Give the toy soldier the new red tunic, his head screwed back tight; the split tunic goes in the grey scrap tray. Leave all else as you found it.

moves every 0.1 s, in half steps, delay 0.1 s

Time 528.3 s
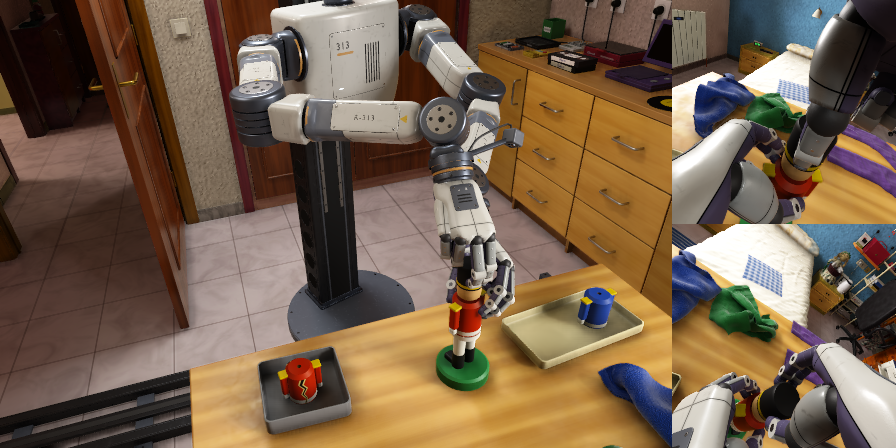C532 R540624400501600500493500400033t515522624i524570625m507570625r490541558l479541553e467577458 L541641401450561438422500563041t515482624i523426626m506426625r490457556l478459551e569601524

R501502498502606501500t501505499i499498499m500498499l500500499
R503502500500584503500t500501500i501500500m500500499r500499501l500499501
Rt500499500i500502500m500502500l500500501
R500502500500492500500t501497500i500505500m500504500r500500501l500500501
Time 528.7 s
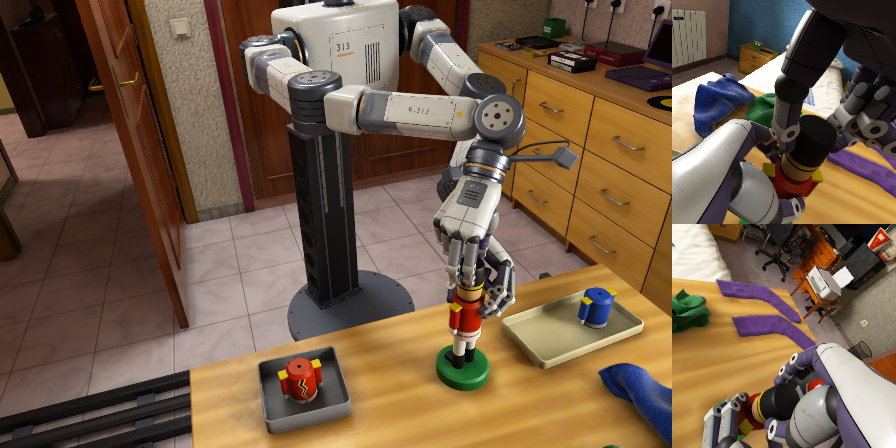C532 R540624400500600500436500423035t514521625i524570625m507571625r490541557l478541552e485576464 L541641401450561438422500563041t515482624i523426626m506426625r490457556l478459551e569601524

R497502500501446498500t501495500i499507500m500505500r500500502l500500502
R496502499503412500500t501496500i500505500m500505500r500500504l501499504e386496454
R498502499502394501500i500502500m500502500r500499504l500500503
R500502500500384500500r500498503l500500503
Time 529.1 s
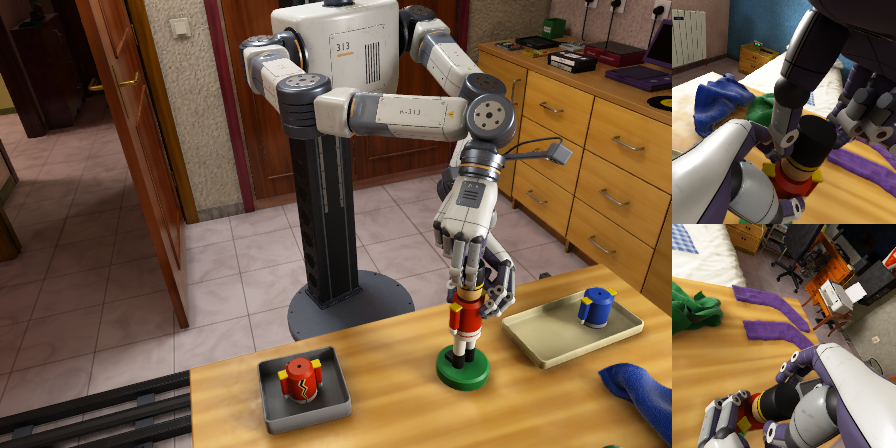C532 R540624400500600500468500405046t515517625i524577625m507577625r491540561l478540555e469576458 L541641401451561438422500563041t515482624i523426626m506426625r490457556l478459551e569601524

R502502501501382498500r500500502l500500502
R500502500501384498500r499501504l501499503e417512489
R501502498501390498500e440504496
R501500498501400498500t500501500r500500502
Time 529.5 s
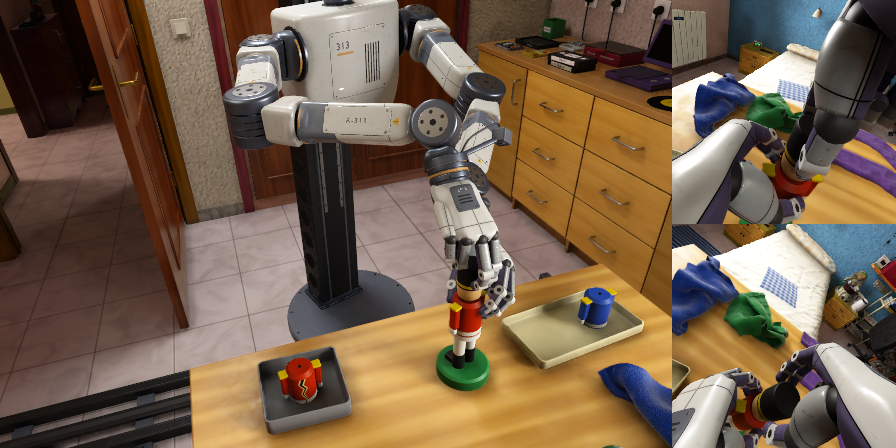C532 R540624400499600500547500412046t515516625i524577625m507577625r490540565l479540558e451578456 L541641401451561438422500563041t515482624i523426626m506426625r490457556l478459551e569600524

R501500498501408498500r500500501
R500502497501412498500
R501500496501412498500
R503502497501414498500t500505500i500495500m500495500
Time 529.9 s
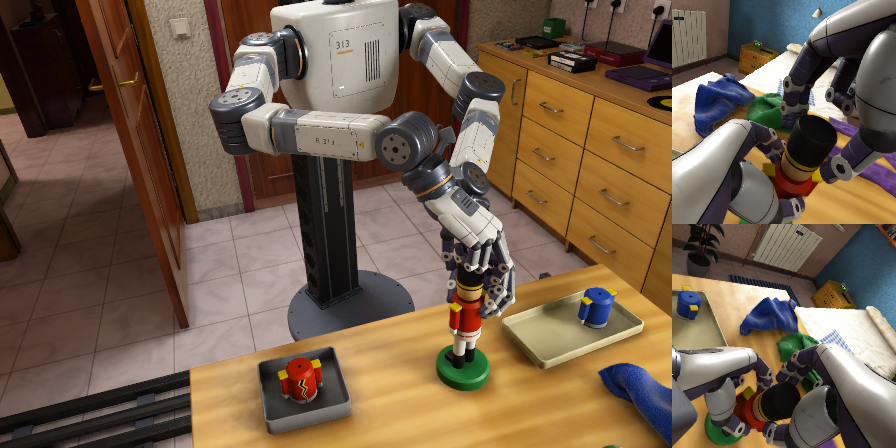C532 R539624400499600500591501458045t515517625i524577625m507577625r490540566l479540559e452581456 L541641401451561438422500563041t515482624i523426626m506426625r490457556l478459551e569600524

R503502497500422500500
R501502498498434499500t500505500i500495500m500495500
R500500500498460499500i500499500m500499500
R500502500500484500500t501514497i499494499m500494498r500500498l500500499
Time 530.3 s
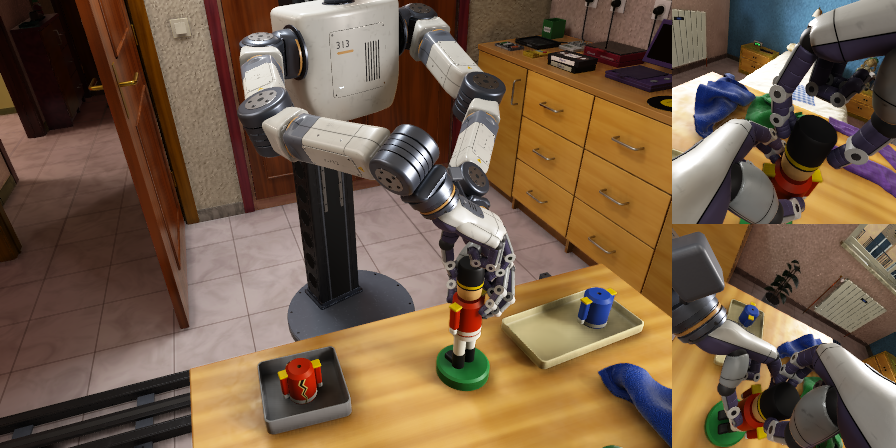C532 R540624400500600500600500503037t515521625i524572625m507572625r490540566l479540559e464581458 L541641401451561438422500563041t515482624i523426626m506426625r490457556l478459551e569600524

Rt502526492i498489497m499489496r500500497l500500497
Rt501520494i499491498m499491497
R501500498t501519495i499491498m500490497r500500497
R501500498500510500500t501517496m500491498r500500497l501501498
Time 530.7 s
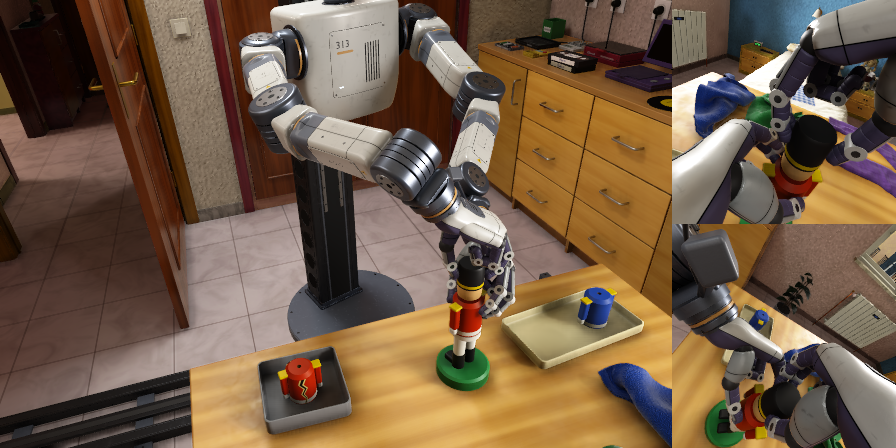C532 R540624400500600500599500510033t515523624i524571625m506571625r490540563l479540557e467581458 L541641401451561438422500563041t515482624i523426626m506426625r490457556l478459551e569600524

R501500498500532500500t501516497i499492499l501501498
R500500497499556502500t501515497i499494499m500493498r500500497l501501498e423502489
R500500497500574500500t501514497i499495499m500494498l500500498
R501502498500584500500t500511498i499496499m500496499r500501497l500500498
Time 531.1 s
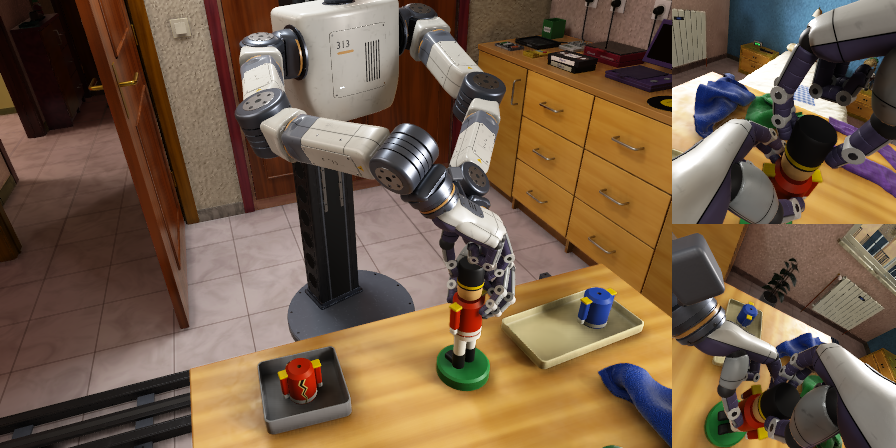C532 R540624400499600500600501490033t515522624i524570625m506571625r490540560l479541554e459582457 L541641401450561438422500563041t515482624i523426626m506426625r490457556l478459551e569600524

R501502498501588498500t500510498i499497499l500500498
R501502498500586500500r500501498l500501498e482494500
R501502498500588500500r500501498
R501502498500596500500t501511498i500495500m500494499e526500501
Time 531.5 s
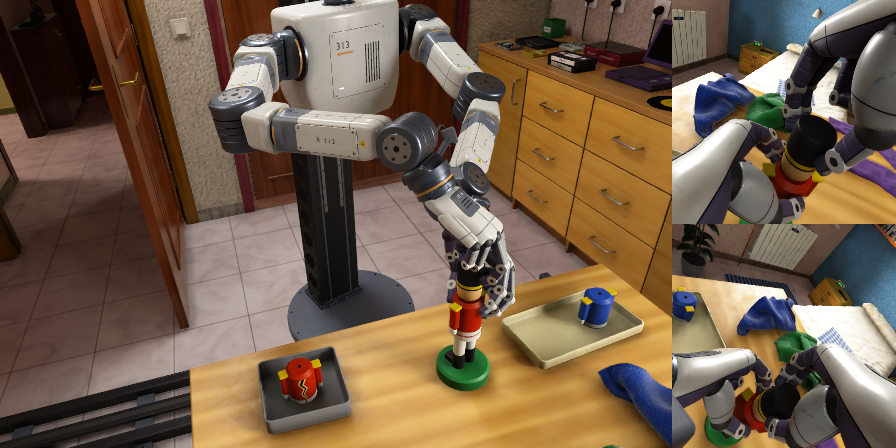C532 R540624400499600500577501437034t515522624i524571625m506571625r490541558l479541552e450579456 L541641401450561438422500563041t515482624i523426626m506426625r490457556l478459551e569600524

R500500497500604500500t501513497i500494499m500493498r499501499
R500502497500610500500t501514497r499502499
R501502498500616500500t501513497
R501500498500618500500t501512497i499495499m500494498e615486523
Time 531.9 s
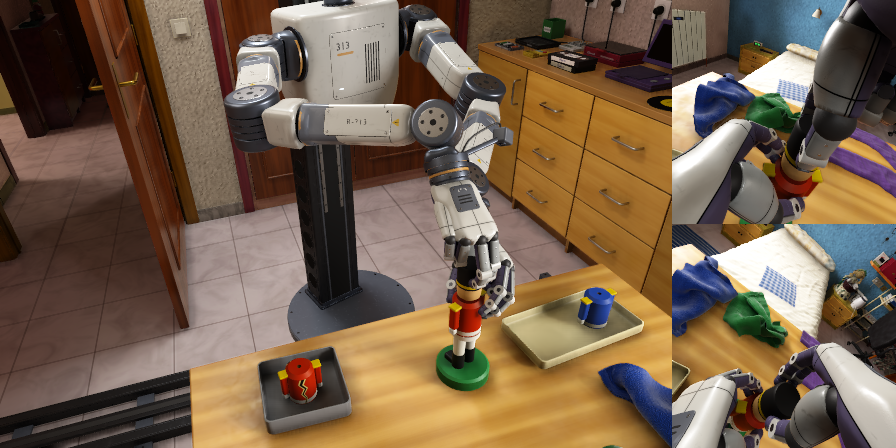C532 R540624400500600500518500402033t515523624i524570625m506571625r490542556l478542551e458579456 L541641401450561438422500563041t515482624i523426626m506426625r490457556l478459551e569601524

R501500498500616500500t501510498i499496499
R501500498500600500500t501504500i500498500m500498500
R500500500502574501500t500499500i500501500m500501500
R500500500502526501500t500498500i500503500m500503500
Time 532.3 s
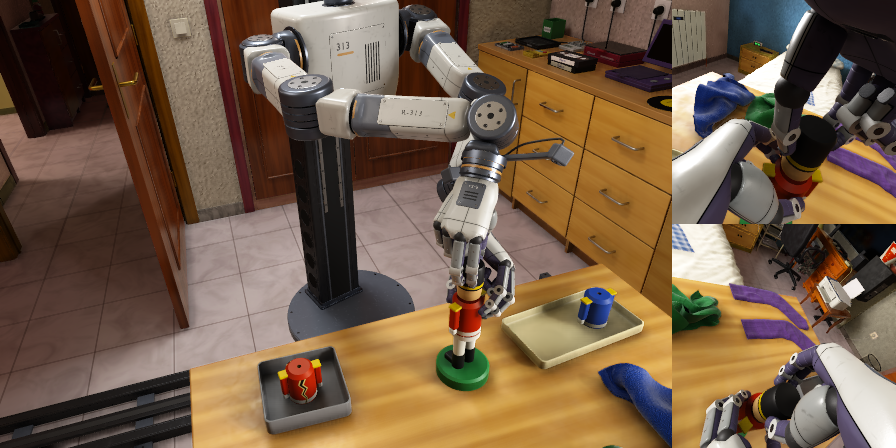C532 R540624400501600500443500418034t514522624i524570625m507571625r490543556l478542551e482577463 L541641401450561438422500563041t515482624i523426626m506426625r490457556l478459551e569601524

R500502500500476500500t500496500i500505500m500505500
R498502499500432500500t500495500i500505500m500505500r500498504l501498502
R497502497500404500500i499503500m500502500r500499504l501497503e383502455
R498502499500390500500t501498500r500498507l500498505
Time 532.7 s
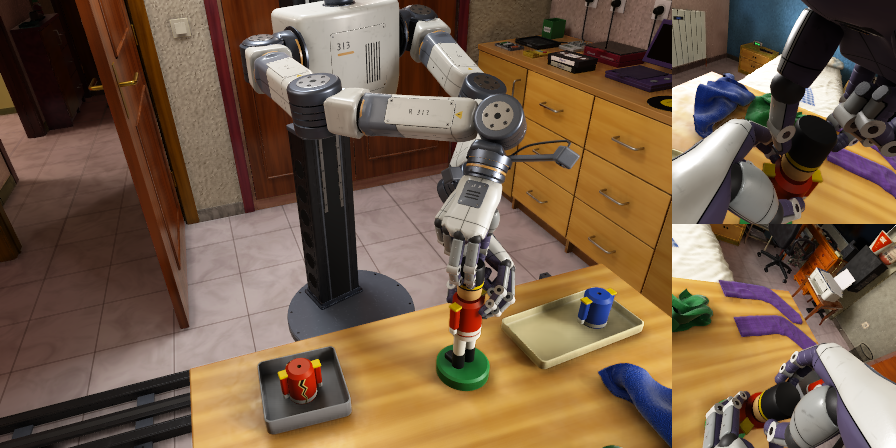C532 R540624400500600500449500414043t514518625i525575625m507577625r490542557l478541552e479578462 L541641401450561438422500563041t515482624i523426626m506426625r490457556l478459551e569601524

R500502500501384498500t501500500
R502502501501384498500r500500504l501500503e400508485
R500500500501386498500r500500502l501500502
R501500498501392498500r500500502e447506497
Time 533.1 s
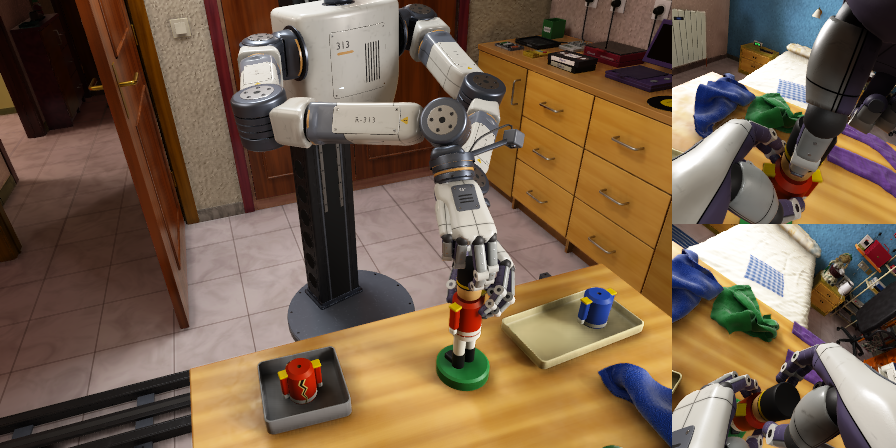C532 R540624400499600501525501403045t515517624i523577625m507577625r490540563l478539557e457579456 L541641401450561438422500563041t515482624i523426626m506426625r490457556l478459551e569600524

R500500497500402497500r500500502l500500502
R501500496500410497500
R503500497500414497500r500500501
R503502497501414498500
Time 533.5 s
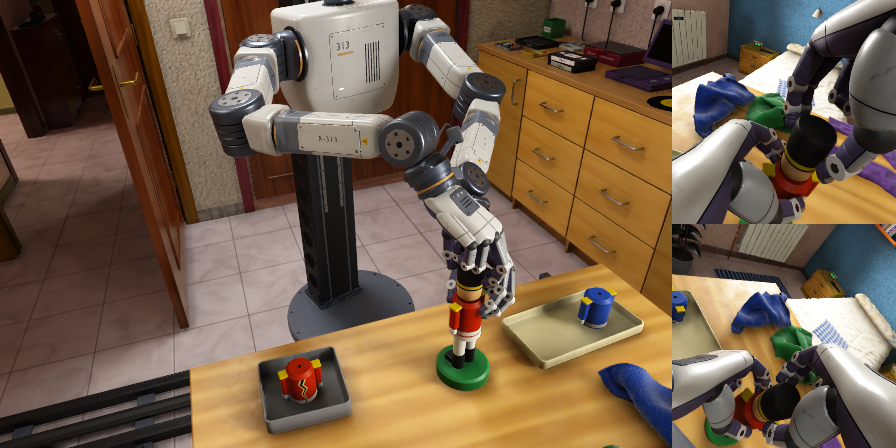C532 R540624400499600500582501442045t515517624i523577625m507577625r490541566l479539559e450581456 L541641401450561438422500563041t515482624i523426626m506426625r490457556l478459551e569601524

R500500497500416500500t500505500i500495500m500495500
R501502498500424500500
R501502498498448499500t500505500i500495500m500495500
R501502498498494499500i500499500m500499500
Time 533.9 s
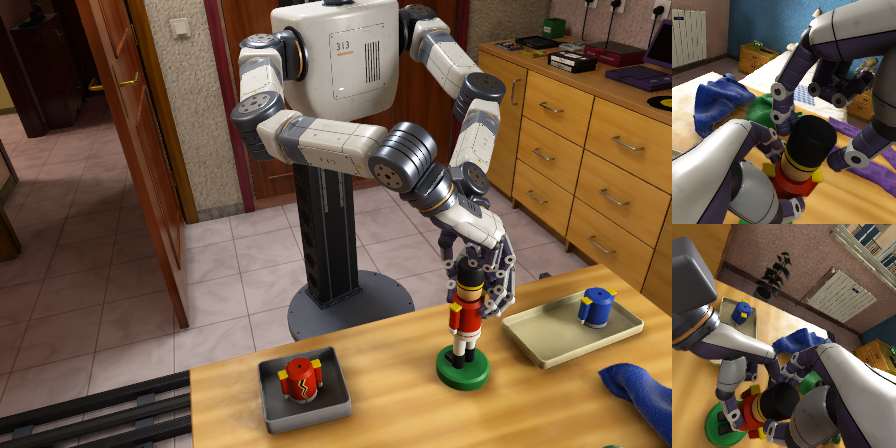C532 R540624400500600501600500501037t515520625i523572625m507573625r490540566l478539559e464582458 L541641401451561438422500563041t515482624i523426626m506426625r490457556l478459551e569601524

R500502497499540502500t501516497i499494499m499494498r500500498l500500499e446500493
R497502497499570502500t502528492i499488497m499488496r500500497l501500497
R500502500500582500500t503530490i499486496m499487495
R501502498501586498500t503527491i499485496m500486495r500500497l501501497
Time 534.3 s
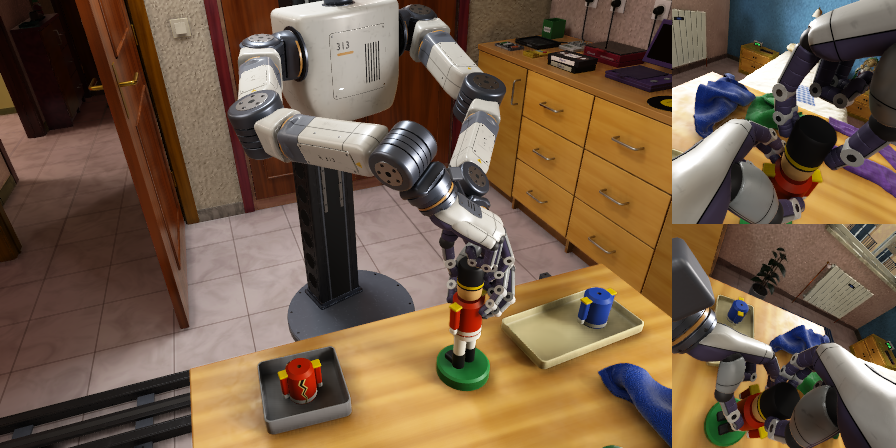C532 R540624400499600500598501479034t515523624i523571625m506571625r490541564l478539558e456582456 L541641401451561438422500563041t515482624i523426626m506426625r490457556l478459551e569601524

R501502498501588498500t503523493i498487497m500487496r500500497l501501497
R501500498500588500500t503520495i498490498m500489497
R501500498500594500500t503518496i498491498m500491498r500500497l500500498
R501502498500602500500t502515497i499492499m500492498l500500498
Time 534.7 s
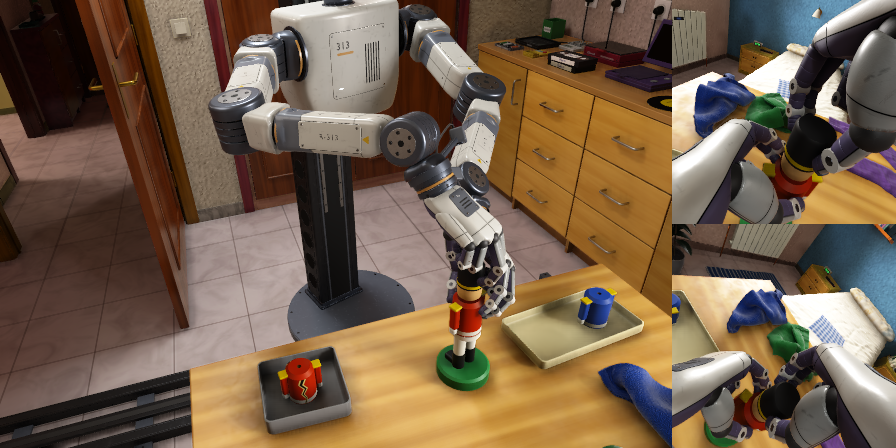C532 R540624400500600500569500427033t515523624i524571625m506571625r490540561l479540554e450579456 L541641401450561438422500563041t515482624i523426626m506426625r490457556l478459551e569601524

R501502498500608500500t502513497i499493498m500493498r500501497
R501502498500614500500t502512498i499494499m500494499l500501498
R501502498500618500500t502511498m500495499r500501498
R501500498502618501500m500494498
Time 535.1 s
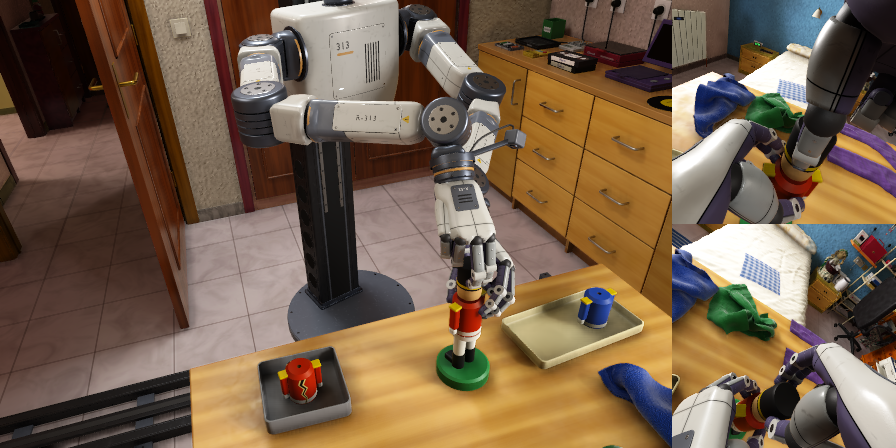C532 R540624400501600500501500400034t515522624i524571625m507571625r490541558l479540552e462577457 L541641401451561438422500563041t515482624i523426626m506426625r490457556l478459551e569601524

R501502498502606501500t501506499i500498499m500497499e629490546
R502502501502584501500t500501500i500501500m500501500r500500501l500499501
R500500500502538501500t500498500i500503500m500503500
R500502500502488501500t501496500i500505500m500504500
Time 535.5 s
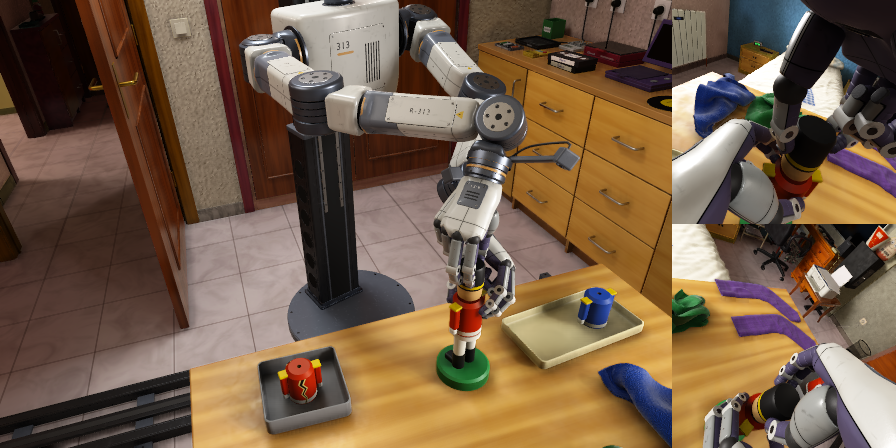C532 R540624400501600500435500424035t514521624i524571625m507571625r490541557l478541551e485576464 L541641401450561438422500563041t515482624i523426626m506426625r490457556l478459551e569600524

R498502499500442500500t501495500i500504500m500504500
R497504500500410500500r500500501l501500501
R497502500503392500500r500498503l501500502e375500461 Lt500472493i499515497
R500502500503384500500t501500500i500501500r500498503l500501504
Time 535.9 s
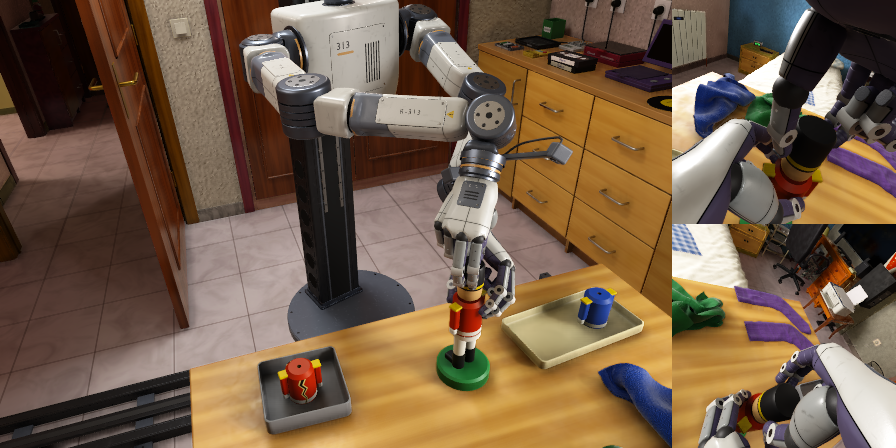C532 R540624400500600499461500408045t515517624i524576625m507576625r490541558l478540552e474577460 L541641401451561438422500563041t515482624i523426626m506426625r490457556l478459551e569601524

R500502500501382498500r500498503l500500504
R500502500501384498500t500501500r500500502l500500502
R500500497501392498500r500500502l500500502e439504497
R501500498501400498500r500500502l500500502
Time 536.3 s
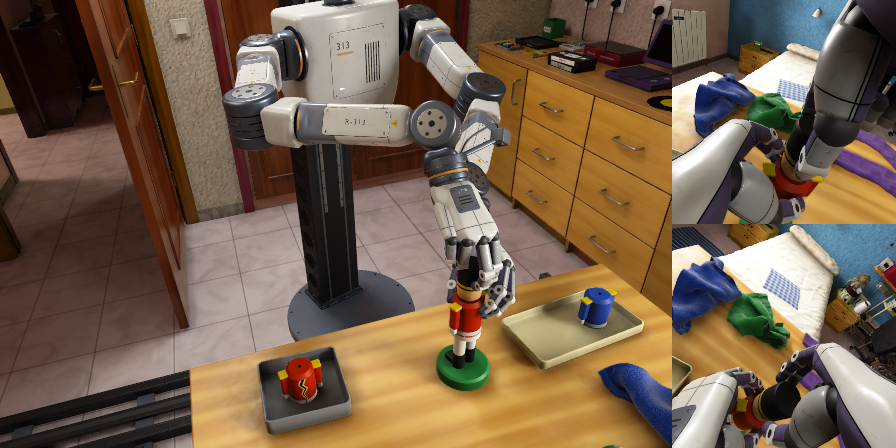C532 R540624400499600500540501408045t515517624i524577625m507577625r490539562l478540557e454579456 L541641401450561438422500563041t515482624i524426626m507426625r490457556l478459551e569601524

R503500497500410497500r500500502
R501502498500412497500r500500502
R501500496501412498500
R500502497500414500500t500505500i500495500m500495500r500501502l501499501
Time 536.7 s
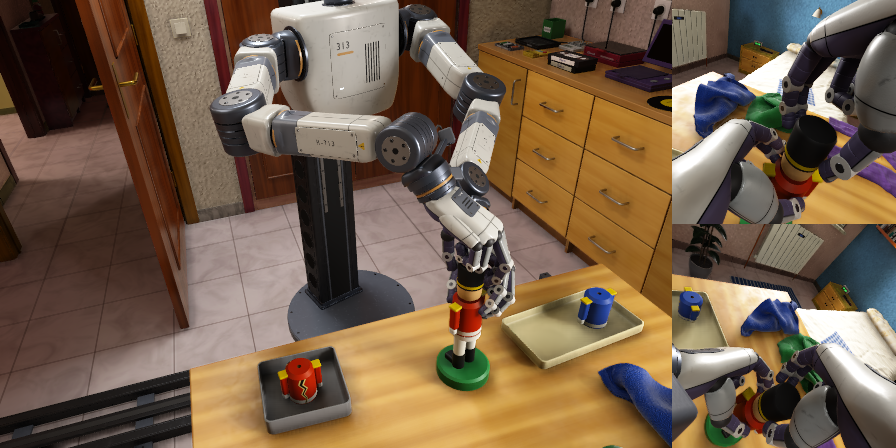C532 R540624400500600500591500459045t515517624i524577625m507577625r490539565l478540559e453582456 L541641401450561438422500563041t515482624i524426626m507426625r490457556l478459551e569601524

R501502498500424500500
R501502498500438500500t500505500i500495500m500494500
R501500498500462500500i500499500m500498500
Rt501515497i499494499m499493498r500500498l500500498
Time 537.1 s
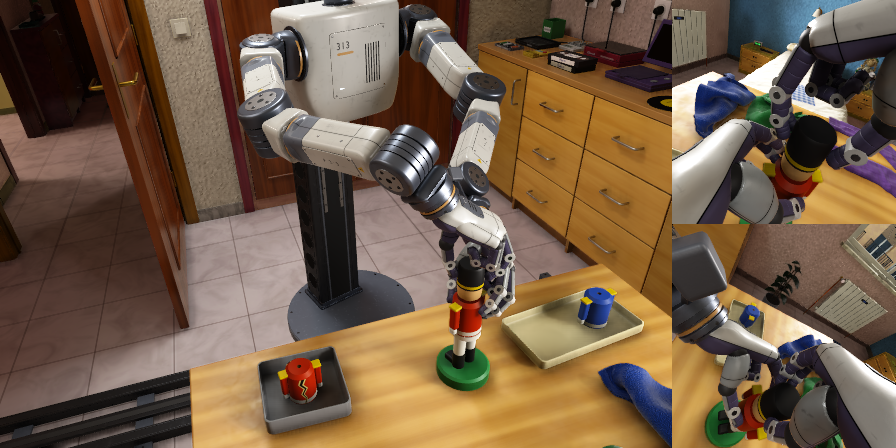C532 R540624400500600500600500504036t515521625i524572625m507572626r490540566l479539560e464582458 L541641401450561438422500563041t515482624i524426626m507426625r490457556l478459551e569601524

Rt502528491i498488497m499488495r500500497
Rt502530491i498487497m499487495l501500497
Rt501527492i499487497m500486496r500500497
R501500498500512500500t500522494i499489498m500488497r500500497l501500497
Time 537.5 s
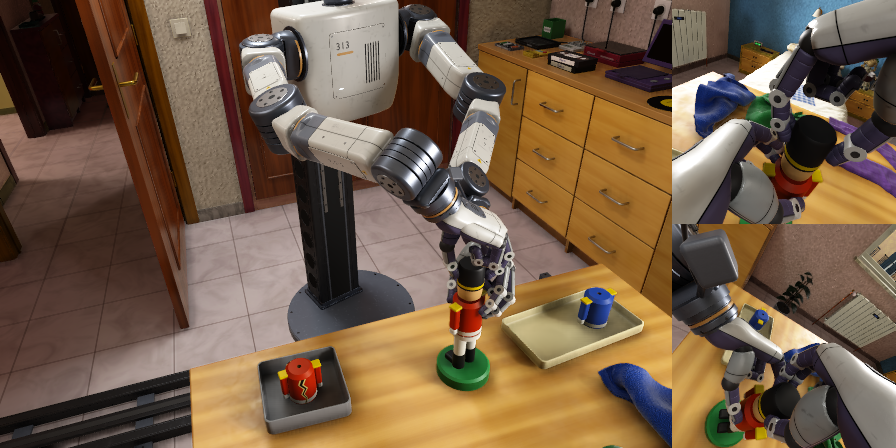C532 R540624400500600500599500510032t516523624i523570625m506571625r491540564l479539557e467581458 L541641401451561438422500563041t515482624i524426626m507426625r490457556l478459551e569601524

R500502497500534500500t500519495i499491498m500490497e445506490
R498502496500556500500t500515497i499494499m500493498r500500497l500500498
R498502499500574500500t500511498i499496499m500495498l500500498
R498502499500584500500t499507499i500498500m500496499r499500497l500500498
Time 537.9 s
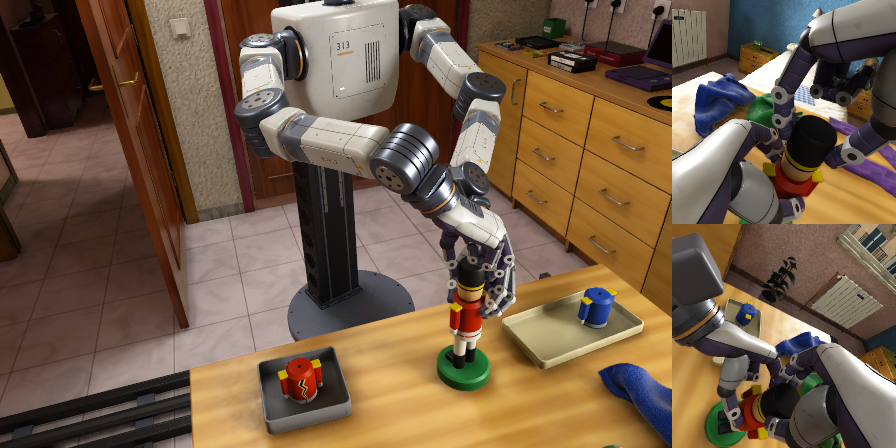C532 R540624400499600500599501489033t515523624i524570625m506571626r491540561l480539554e459582457 L541641401450561438422500563041t515482624i524426626m507426625r490457556l478459551e569601524

R500502500500586500500t499506499i500499500m500497499r499501498l500501499
R501502498500586500500t500505499r499502499e482490500
R500502497500588500500r500502500e504504501
R500502497500596500500r500501501l500501501
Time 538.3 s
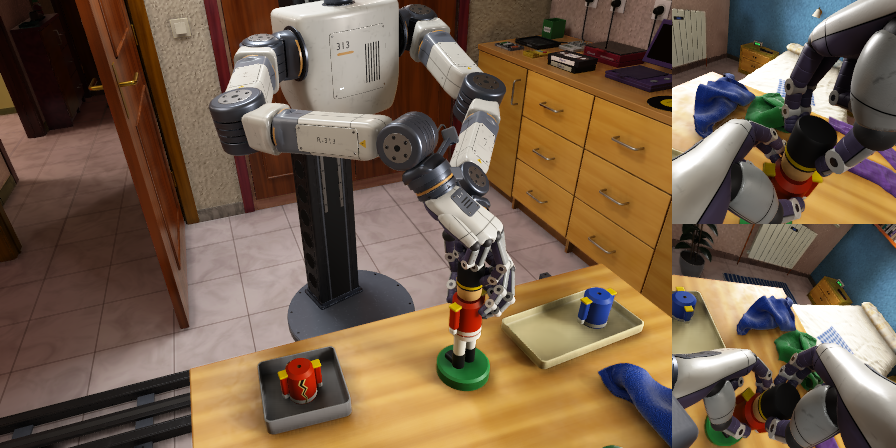C532 R540624400499600500572501430035t514522624i524571626m506572626r490541558l479540553e450580456 L541641401450561438422500563041t515482624i524426626m507426625r490457556l478459551e569601524

R500502497500604500500t501508498i499496499m500494498
R500502497500610500500t502510498i499495499r500501499l500501499
R501502498500614500500t502512498i499495499m500493498e595488513
R501502498500616500500t502515497i499493499m500492498r500501498
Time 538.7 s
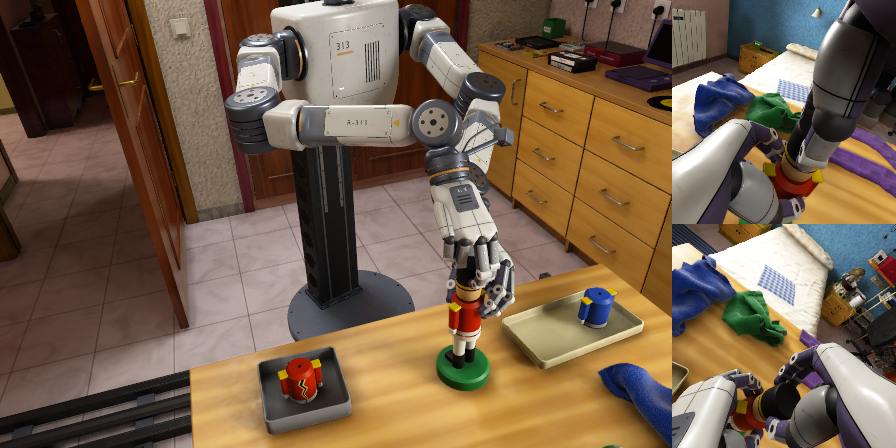C532 R540624400500600501516501401034t514522624i524570625m507572625r490542559l478541553e458580457 L540641401450561438422500563041t515482624i524426626m507426625r490457556l478459551e569601524

R501502498499616502500t501513497i499494499m500493498l500500499
R501502498500596500500t500505499i500498499m500497499r499500500l501500500
R500500500500570500500t500499500i500501500m500501500r500500501l500500501
R497500500502520501500t500497500i500503500m500503500l500500501 Lt501472493i498515496
